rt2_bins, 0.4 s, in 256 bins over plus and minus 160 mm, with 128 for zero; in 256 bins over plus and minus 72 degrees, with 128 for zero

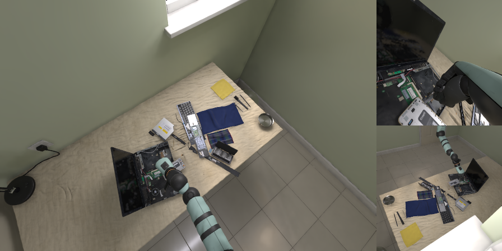R 416 28 886, 12 3 -99, 98 16 12, 0, tips 15 39 124, 21 53 126, 5 53 125, -12 43 55, -28 40 51. Base. Camera 246 -34 1777, 30 -22 -93, -59 -81 0

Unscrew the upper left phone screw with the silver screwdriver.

0 130 129 126 128 128 83 255 128 128 128 128 128 128 128 128 128 128 128 128 128 128 128 128 128 128
